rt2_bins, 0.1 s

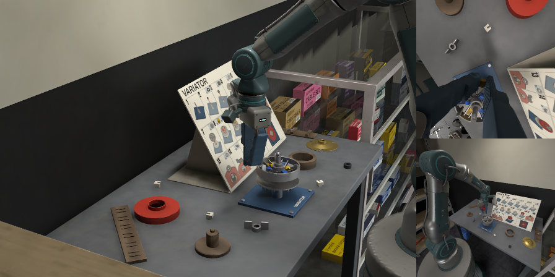R 465 119 120, -1 2 -100, 92 -39 -2, 11. Base. Camera -420 1112 719, 67 -64 -38, -70 -72 -1

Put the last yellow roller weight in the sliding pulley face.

0 122 122 131 130 131 101 232 128 128 128
